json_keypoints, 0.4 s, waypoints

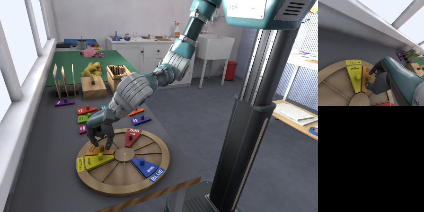R 520 -31 42, 0 0 -100, 75 -66 0, 12, tips 15 28 125, 15 66 126, 7 43 73, -10 40 66, -21 39 59. Base. Camera 573 451 425, -40 -79 -46, -90 42 6
{"arm": {"points": [519.0, -31.2, 161.7, 507.6, -21.0, 41.6, 531.5, -41.8, 41.7], "thumb": [14.9, 27.8, 124.6], "index": [15.0, 65.9, 126.0], "middle": [6.7, 43.0, 72.7], "ring": [-10.1, 40.0, 65.6], "little": [-21.1, 39.1, 59.3]}, "base": [0.0, 0.0, 0.000]}

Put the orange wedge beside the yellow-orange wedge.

{"arm": {"points": [497.6, -59.6, 196.6, 484.5, -50.7, 76.6, 511.5, -68.0, 76.6], "thumb": [15.0, 28.4, 124.7], "index": [14.9, 65.6, 125.9], "middle": [5.7, 44.0, 74.4], "ring": [-10.2, 39.9, 65.4], "little": [-20.7, 39.2, 59.5]}, "base": [-0.1, -0.1, 0.000]}
